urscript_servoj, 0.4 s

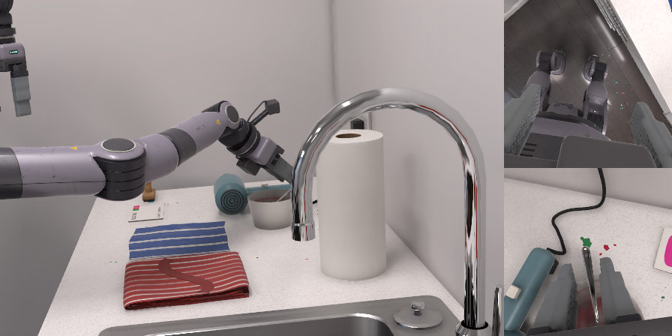R joints 81 40 -71 53 53 -53 -146, 725 -426 97, 72 -18 -67, -26 -96 -2, 26. L joints 133 -2 -93 75 133 -97 79, 338 -54 281, 0 0 -100, 0 -100 0, 94. Torso joints 368. Camera -432 -1323 465, 74 63 -23, 64 -77 -7
servoj([1.4209, 0.6938, -1.2466, 0.9256, 0.9295, -0.9306, -2.5475]) # right
rq_move(185) # right
servoj([2.3270, -0.0296, -1.6206, 1.3128, 2.3224, -1.6902, 1.3717]) # left
rq_move(0) # left
set_torso([0.368])

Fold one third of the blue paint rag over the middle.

servoj([1.4963, 0.8324, -1.2752, 1.2200, 0.9470, -1.1203, -2.4027]) # right
